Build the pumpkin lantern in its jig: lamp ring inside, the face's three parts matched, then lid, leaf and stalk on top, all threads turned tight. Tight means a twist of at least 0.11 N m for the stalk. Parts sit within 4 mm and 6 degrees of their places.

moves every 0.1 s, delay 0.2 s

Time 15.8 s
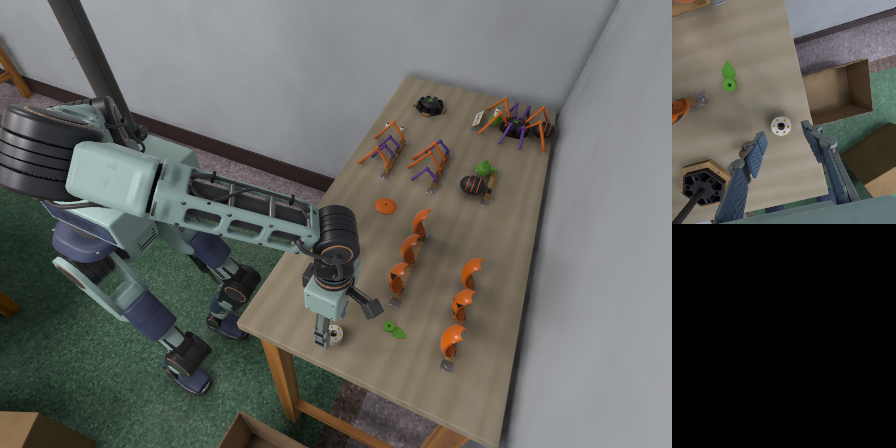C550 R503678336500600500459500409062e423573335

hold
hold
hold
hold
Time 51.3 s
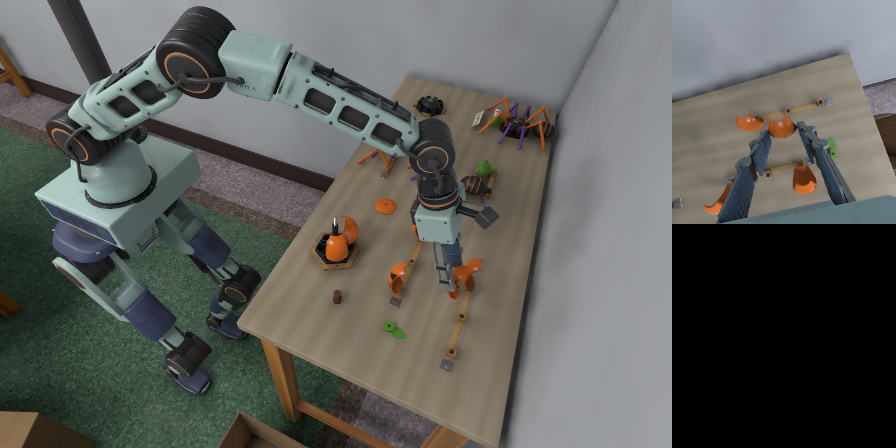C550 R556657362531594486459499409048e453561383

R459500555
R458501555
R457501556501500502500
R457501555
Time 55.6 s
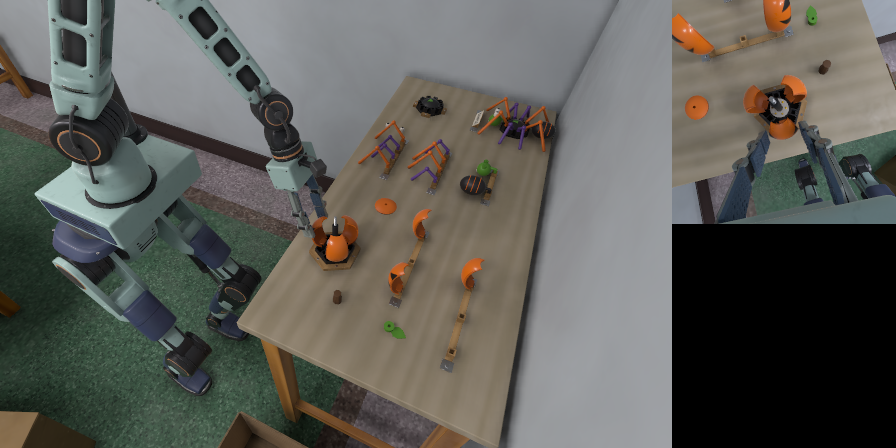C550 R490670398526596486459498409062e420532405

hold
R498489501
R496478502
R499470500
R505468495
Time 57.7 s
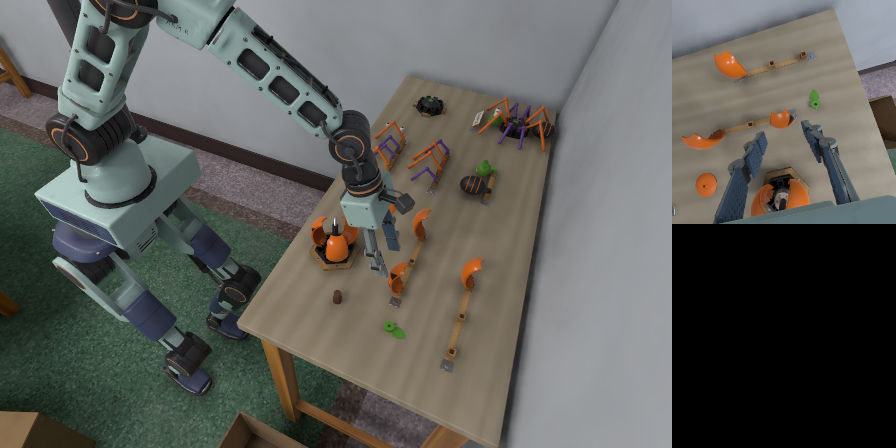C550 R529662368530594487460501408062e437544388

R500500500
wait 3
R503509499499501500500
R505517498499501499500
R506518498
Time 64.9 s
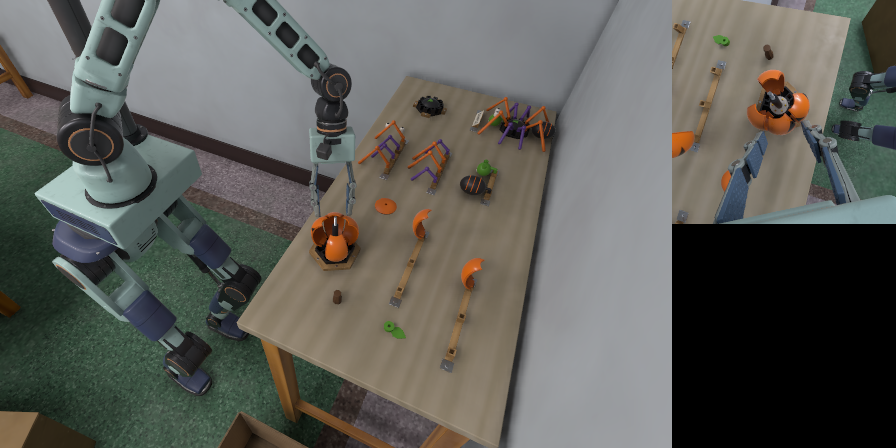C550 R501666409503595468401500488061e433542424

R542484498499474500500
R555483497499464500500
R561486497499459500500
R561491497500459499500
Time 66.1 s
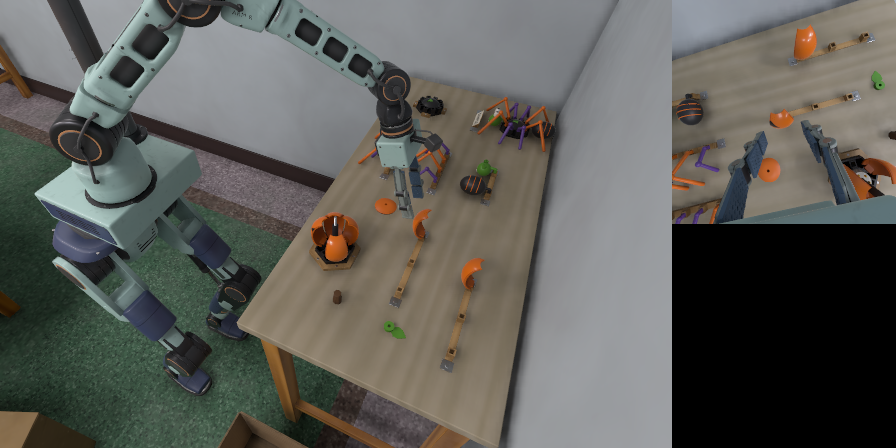C550 R547662407530594486459499409061e449553408

hold
hold
hold
R503509499
R506517498
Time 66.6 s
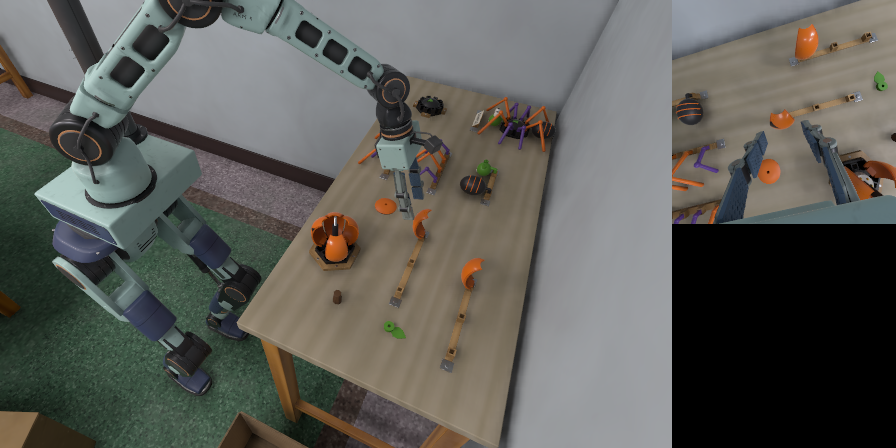C550 R547662407530594486459499409061e449553408

R507519498
R505514498
R503509499
R501505499
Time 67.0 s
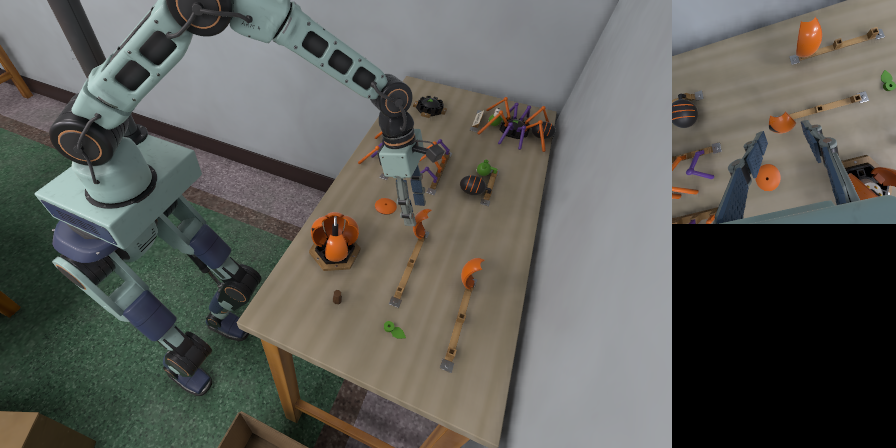C550 R549669406530594486459499409061e453557408

hold
R500500500
R501500500500500500482
hold
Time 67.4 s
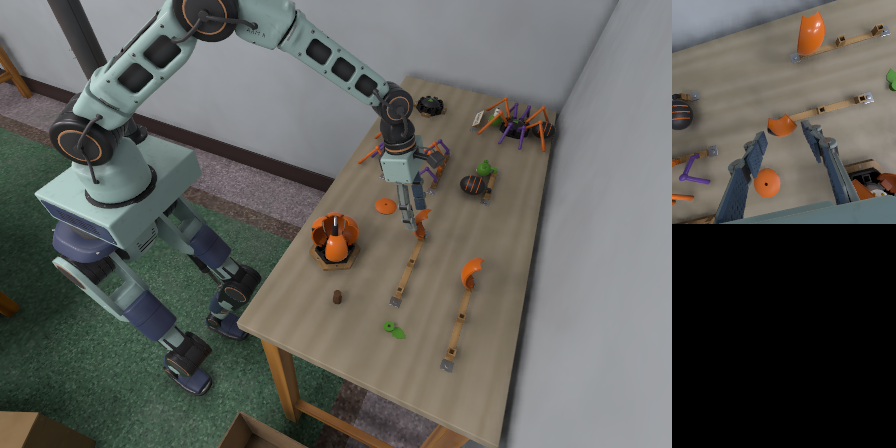C550 R549671406530594486459499409061e454558408

hold
hold
hold
hold
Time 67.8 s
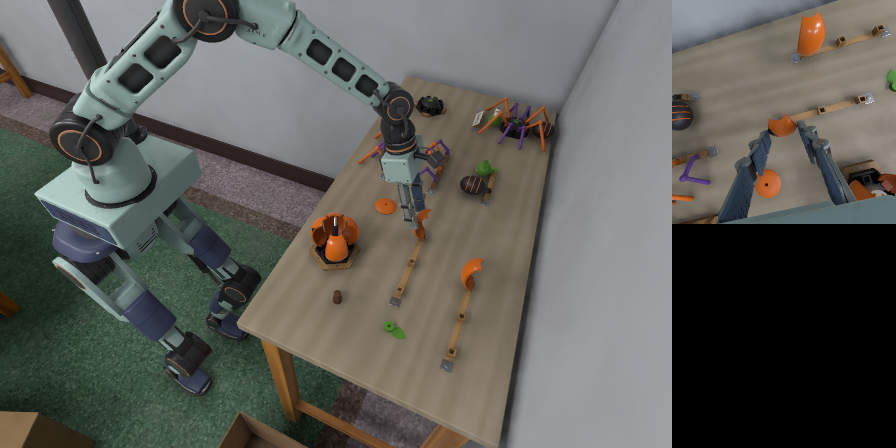C550 R550671406530594486459499409048e454558408

R499500500500499500494
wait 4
R499490501
R497481500
R491475495500497500500
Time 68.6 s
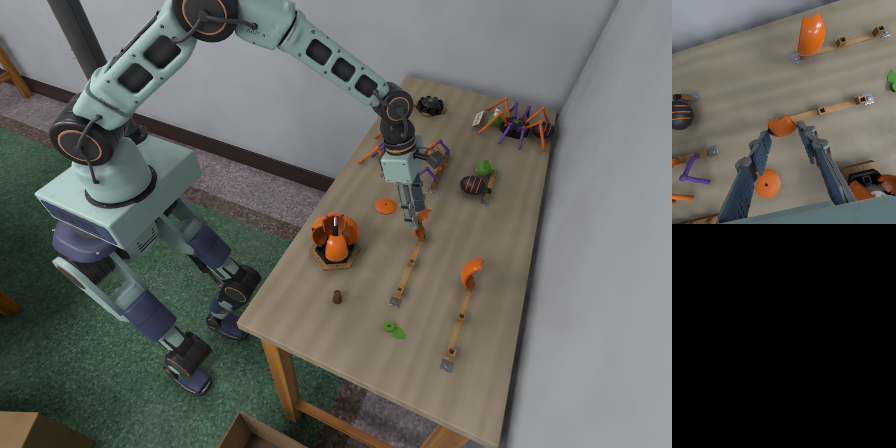C550 R550671406530594486459500409048e453558408

R483480488500494500500
R470483478501489500500
R458483471501485501500
R452485466500482501500e459472463
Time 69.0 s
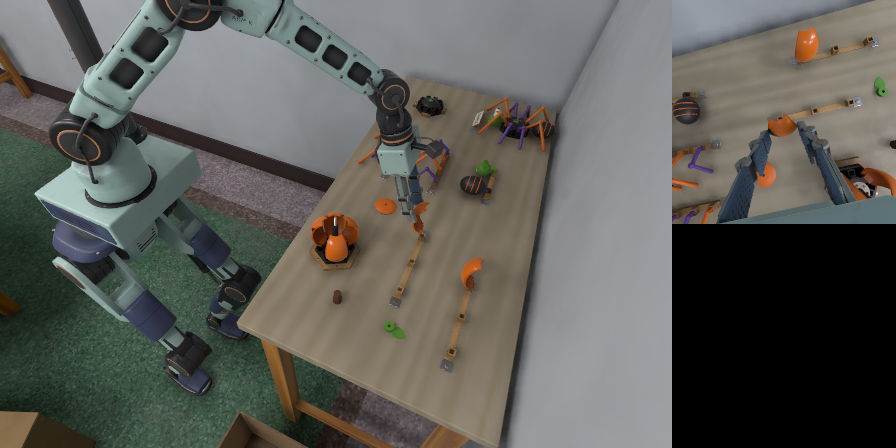C550 R544662403532594488466500406048e444548402

R450486465500480502500e456475462
R450486464500478502500
R449486464500477502500
R449487467500477501500
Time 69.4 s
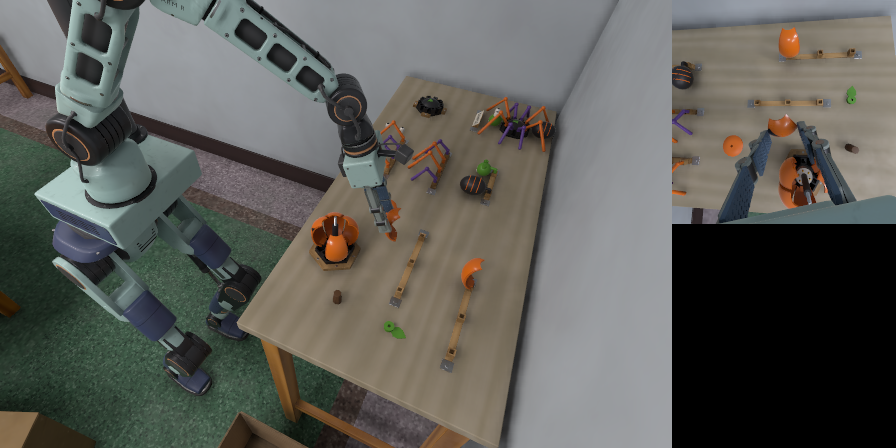C550 R524655388533594497493499400048e426537387

R450486472501478501500
R454487482501481502500
R459489493500484502500
R465492504500486501500
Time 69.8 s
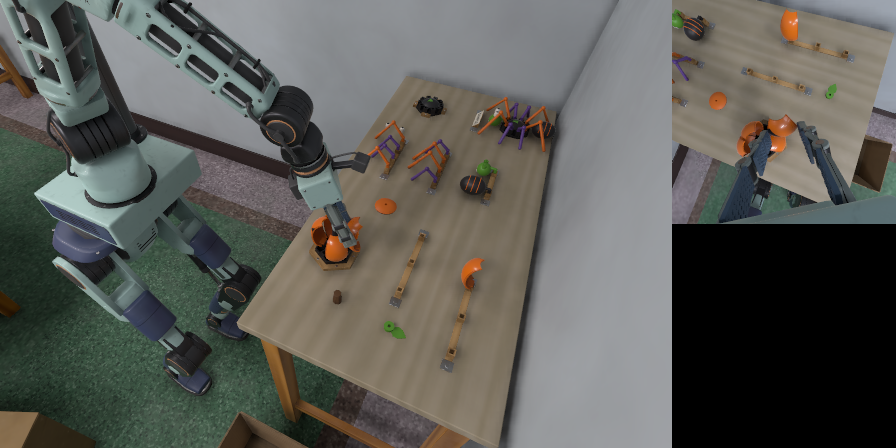C550 R503648374532594508525499403048e407531380

R471496512500488501500
R479505514500490501500
R487515514500492501500
R496527512501491501500
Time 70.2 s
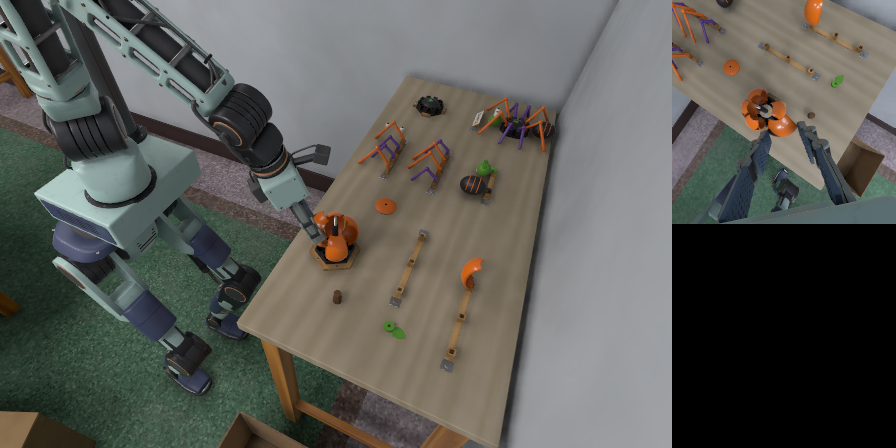C550 R488646376529595513544499410048e399528386

R503535510501490500500
R505532507500492500500
R504522505500495500500
R503513503500497500500
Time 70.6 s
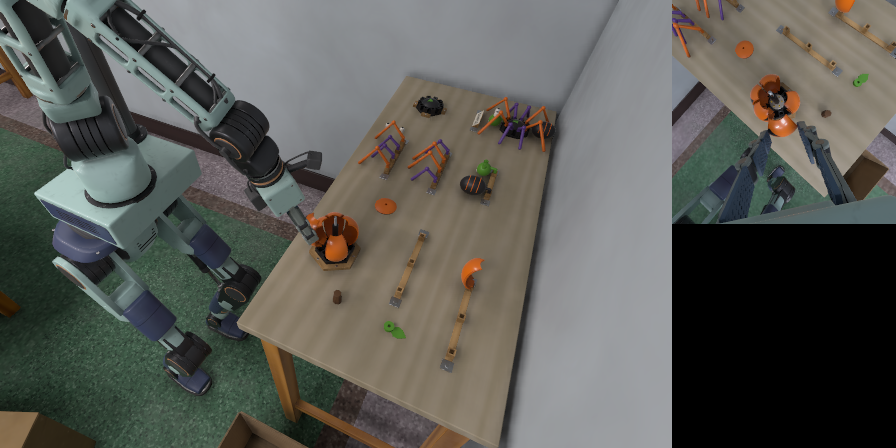C550 R487658381526595518556500417048e406532376

R502507500
R501503500
hold
hold
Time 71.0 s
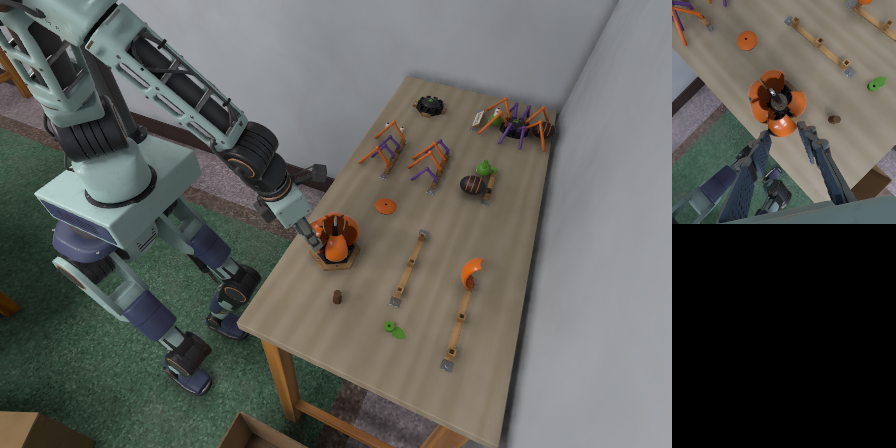C550 R488663382525595519559500419048e409534373

R500500500
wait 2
R504502502
R507505505499500499500
R507506505
R505506503
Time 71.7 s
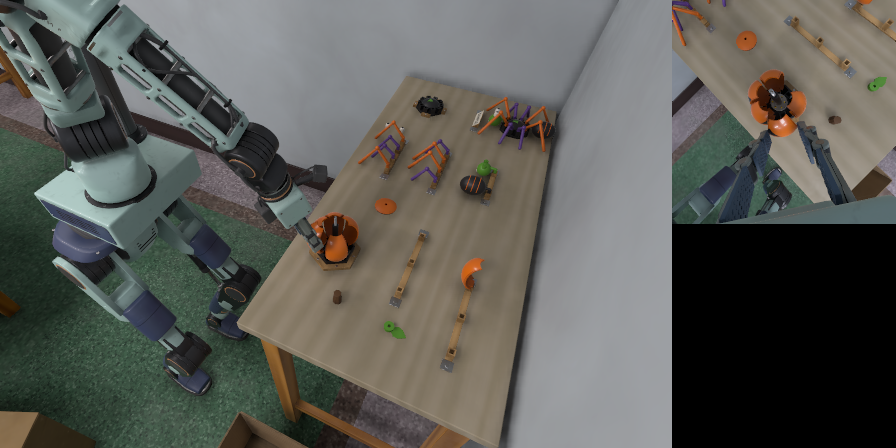C550 R489664382526595519559500419048e410535373

R503507501
R501507500
R500504500
hold
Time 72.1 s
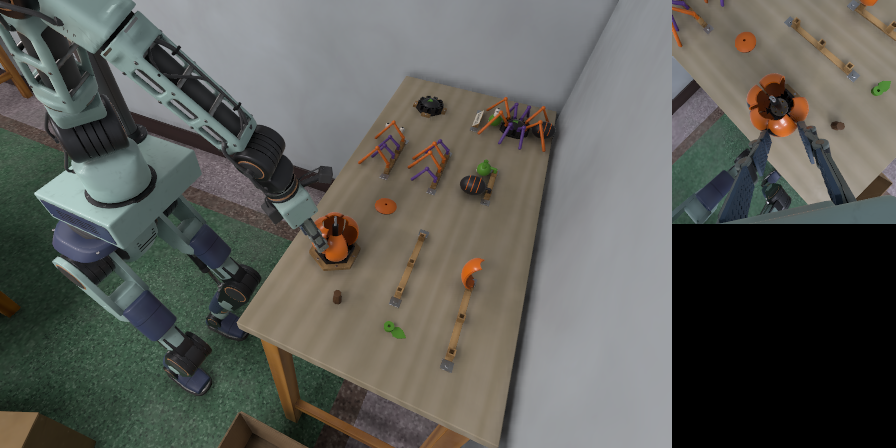C550 R491667384526595518559499419048e413536372

hold
R500504500
R500508500
R500507500
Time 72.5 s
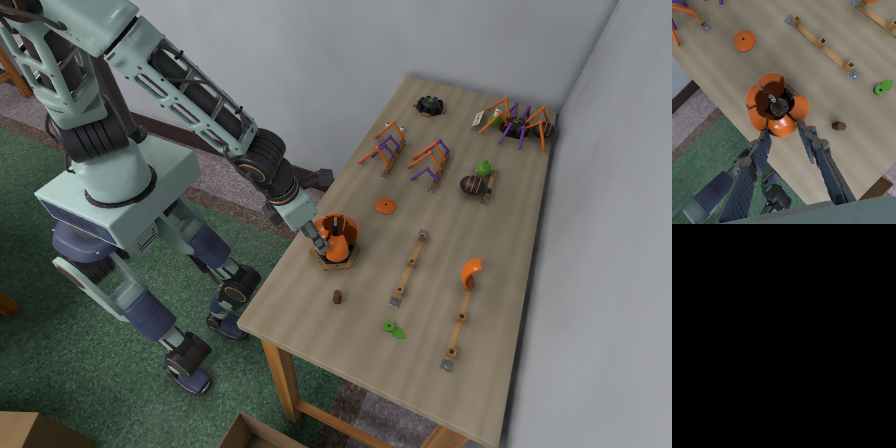C550 R491668384526595518559499419048e414536372

hold
hold
R500501500500500500514
hold
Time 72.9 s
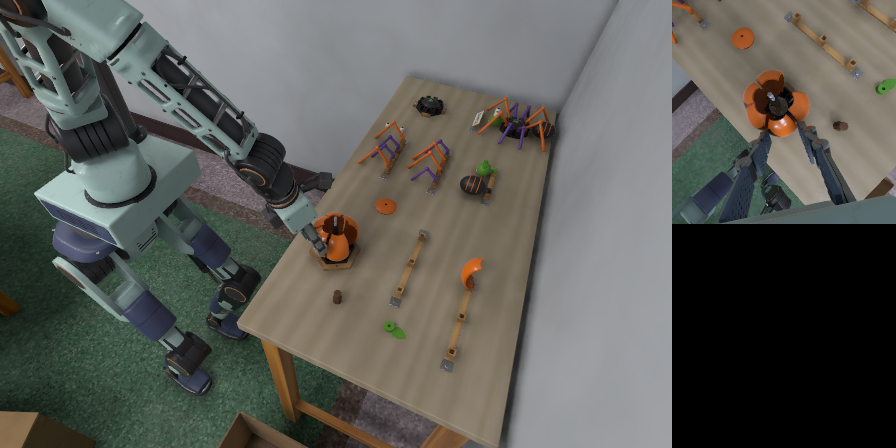C550 R491670384526595518559499419048e415537371

hold
hold
hold
hold
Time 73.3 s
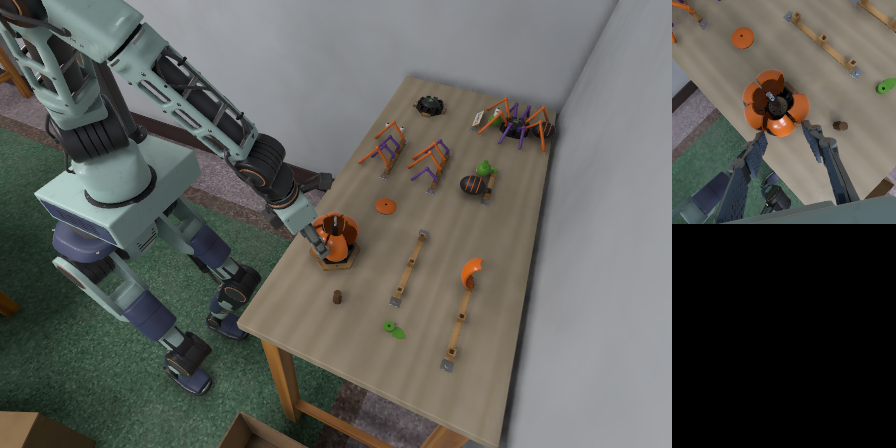C550 R491670384526595518559499419062e415537371

hold
R498490499500501500500
R497479496500502500500
R500473493500504500500
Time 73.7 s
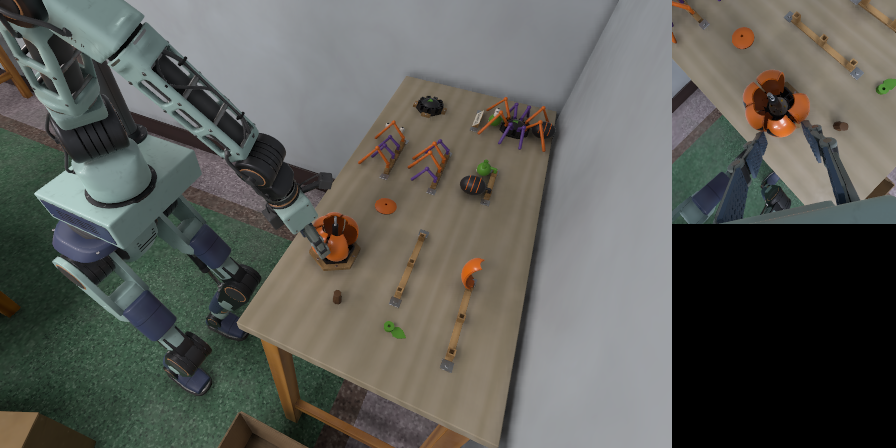C550 R491670384526595518559499419062e413536372

R507475490500507500500
R516483486500509500500
R524491483501510500500
R538497484501513500500
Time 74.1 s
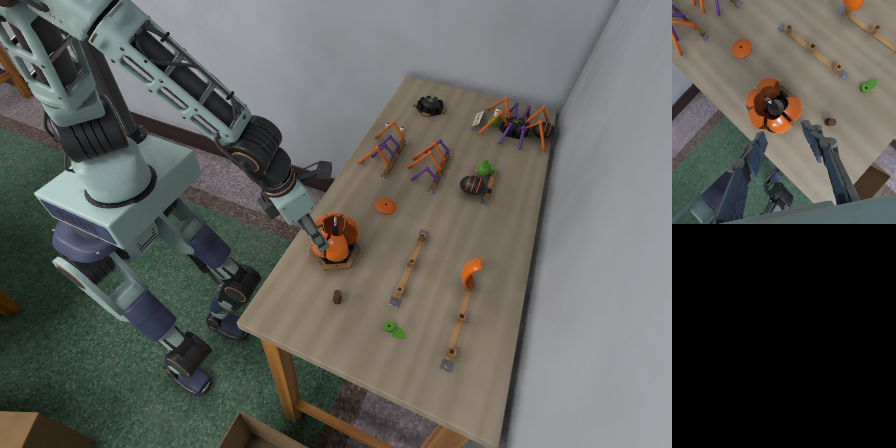C550 R492659380528595516552499415062e409533376

R549499487500518499500
R559500491499522499500
R564500493499524499500
R567500496500526499500
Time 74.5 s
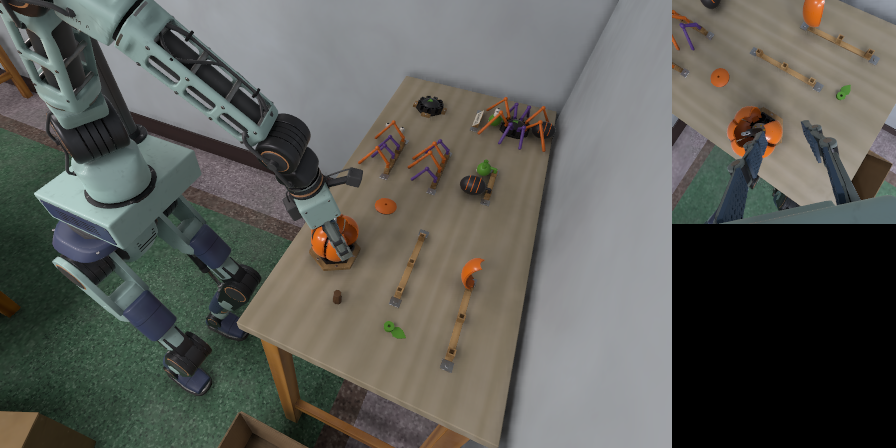C550 R510658374531595510531500405062e422538376

R566499498499526499500
R567499499499526499500
R566501499499524498500
R563503498499521498500
